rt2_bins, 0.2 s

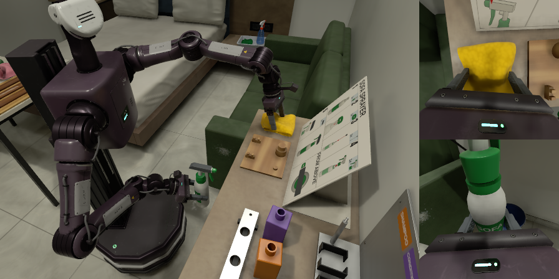R 407 -122 658, 89 14 -42, 16 -99 0, 59. L 721 94 865, 28 -16 -95, -49 -87 0, 90. Base. Camera 486 -742 1522, -5 74 -67, 100 4 -4

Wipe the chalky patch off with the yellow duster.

0 128 128 128 128 128 128 142 128 128 127 128 126 128 69 128 128 128
